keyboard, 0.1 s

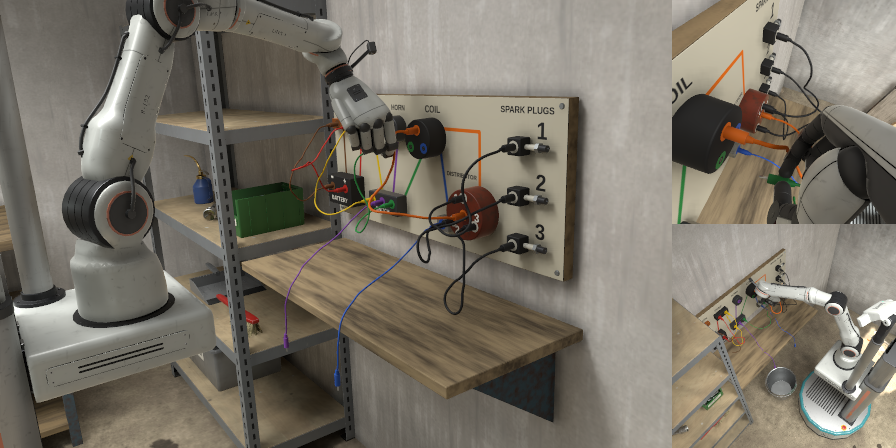R 90 221 1411, 16 92 36, 45 26 -86, 0, tips 24 50 154, 27 76 156, 10 64 89, -14 61 79, -31 60 72. Base. Camera 1315, -2 26 97, 100 7 0

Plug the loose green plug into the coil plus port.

> d4 w3 i1 l1
